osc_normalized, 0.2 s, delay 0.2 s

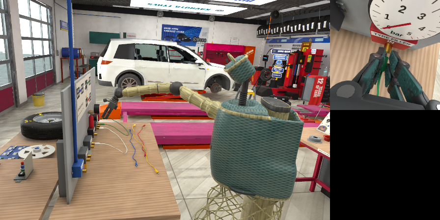R 1048 -469 133, 47 14 -87, 28 -96 0, 12. Base. Camera 357 1366 725, 10 -96 -26, -99 -12 6

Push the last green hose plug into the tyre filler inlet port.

[0.034, 0.019, 0.001, 0.006, -0.021, -0.001, 1.00, -0.001, 0.000, -0.002]
